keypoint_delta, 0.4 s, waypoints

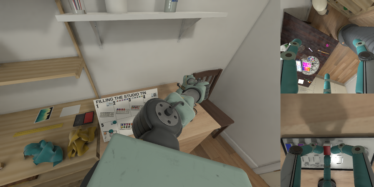R 361 656 638, -6 99 8, 94 9 -34, 19, tips 0 -19 132, 16 9 132, -13 7 131. L -467 217 -359, 0 100 0, 27 0 96, 142, tips 0 82 147, 71 -41 147, -71 -41 147. Base. Head -74 42. Camera 683, 0 67 74, 100 0 0

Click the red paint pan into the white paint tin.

R500504500513501494484498505t500505497i494494496m504498498 L500500501 B500500500
